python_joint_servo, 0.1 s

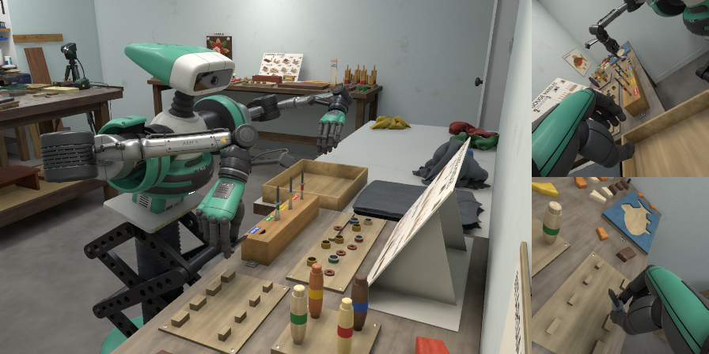R joints 147 67 -120 116 79 -114 126, 473 -364 108, 0 3 -100, 5 -100 -3, 0, tips 15 38 124, 16 54 126, 7 44 71, -10 40 63, -21 39 57. L joints 71 91 -41 106 147 -81 -68, 428 291 149, 3 -34 -94, -8 94 -34, 34, tips 15 -22 125, 21 -71 125, 4 -71 126, -12 -72 122, -27 -74 109. Torso joints 135. Base. Camera 901 -1038 524, -43 84 -32, 89 45 0
right.servo_j([2.569, 1.163, -2.101, 2.027, 1.386, -1.985, 2.203])
right.gripper.move(0.000)
right.move_thumb(0.015, 0.038, 0.124)
right.move_index(0.016, 0.054, 0.126)
right.move_middle(0.007, 0.044, 0.071)
right.move_ring(-0.010, 0.040, 0.063)
right.move_little(-0.021, 0.039, 0.057)
left.servo_j([1.232, 1.588, -0.719, 1.847, 2.569, -1.406, -1.182])
left.gripper.move(0.034)
left.move_thumb(0.015, -0.022, 0.125)
left.move_index(0.021, -0.071, 0.125)
left.move_middle(0.004, -0.071, 0.126)
left.move_ring(-0.012, -0.072, 0.122)
left.move_little(-0.027, -0.074, 0.109)
torso.move(0.135)
base.move(0.000, 0.000, 0.000)

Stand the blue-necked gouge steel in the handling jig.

right.servo_j([2.624, 1.237, -2.065, 2.061, 1.419, -1.903, 1.978])
right.move_thumb(0.015, 0.041, 0.123)
right.move_index(0.017, 0.051, 0.125)
right.move_ring(-0.010, 0.041, 0.063)
left.servo_j([1.228, 1.588, -0.723, 1.847, 2.568, -1.403, -1.186])
left.move_index(0.021, -0.072, 0.125)
left.move_little(-0.027, -0.075, 0.109)
torso.move(0.137)
